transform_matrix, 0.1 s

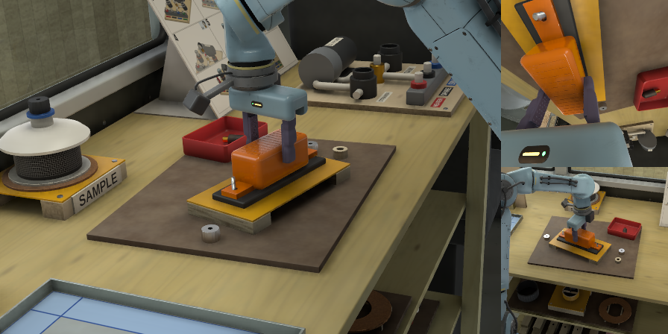R 556 -129 937, 0 0 -100, 97 -25 0, 51. Camera 96 807 1331, 42 -83 -38, -90 -43 -6
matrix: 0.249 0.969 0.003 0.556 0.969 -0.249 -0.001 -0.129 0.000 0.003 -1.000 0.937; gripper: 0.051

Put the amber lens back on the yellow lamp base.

matrix: 0.257 0.966 0.003 0.556 0.966 -0.257 -0.001 -0.129 0.000 0.003 -1.000 0.936; gripper: 0.061
